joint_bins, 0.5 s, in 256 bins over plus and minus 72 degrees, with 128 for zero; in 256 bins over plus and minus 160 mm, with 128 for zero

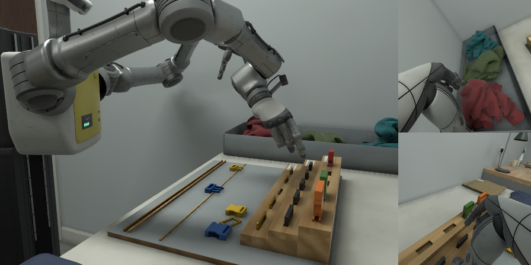R joints 107 43 -104 86 -108 97 -21, 701 -202 133, 46 -10 -88, 0 -99 11, 43, tips 12 12 131, 16 94 135, 7 48 80, -11 43 71. L joints 61 73 -22 124 75 -100 56, 591 325 294, 0 0 -100, -100 0 0, 104, tips 9 10 133, 25 -112 135, 6 -113 135, -11 -113 131. Torso joints 592. Base. Camera 490 -987 329, -3 98 -19, 100 3 0

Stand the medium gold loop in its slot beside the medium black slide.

129 160 121 169 122 118 108 55 129 135 126 128 118 123 128 127 127 128 128 128 128 128 128 128 128 128 128 255 128 128 128 128 128 128 128 128 128 128 128 128 128 128 128 128
